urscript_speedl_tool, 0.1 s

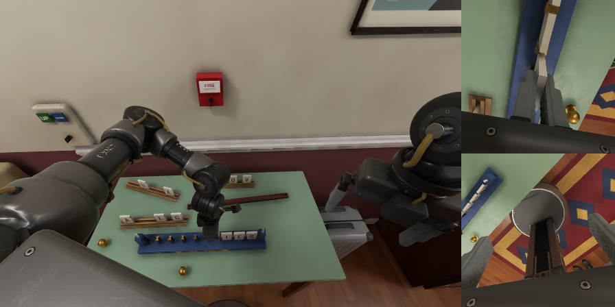R 243 319 142, 0 100 0, 86 0 -50, 110. L -65 670 260, 0 100 0, 3 0 -100, 7. Head 20 45. Camera 788, 0 71 70, 100 0 0

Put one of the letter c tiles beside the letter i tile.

speedl(in_tool([0.000, 0.000, 0.000, 0.00, 0.00, 0.00]), a=5) # right
rq_move(0) # right
speedl(in_tool([-0.005, 0.003, 0.078, 0.00, 0.00, 0.00]), a=5) # left
rq_move(255) # left
set_head([0.00, 0.00])
